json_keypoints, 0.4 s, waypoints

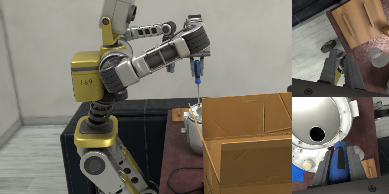R 373 43 321, 2 -1 -100, -99 16 -2, 24. L 290 391 243, -1 0 -100, 69 -73 0, 15. Base. Camera 128 -1618 817, 1 94 -33, 100 -4 -7
{"right": {"points": [370.4, 44.5, 440.5, 394.6, 39.9, 321.0, 351.2, 46.8, 320.0]}, "left": {"points": [290.9, 390.6, 363.0, 301.9, 378.0, 243.0, 278.2, 403.0, 243.1]}, "base": [0.0, 0.0, 0.000]}

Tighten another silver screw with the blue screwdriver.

{"right": {"points": [373.2, 49.9, 435.4, 378.7, 37.7, 315.7, 368.8, 55.0, 315.1]}, "left": {"points": [291.2, 390.7, 362.9, 302.2, 378.0, 242.8, 278.4, 403.0, 243.0]}}
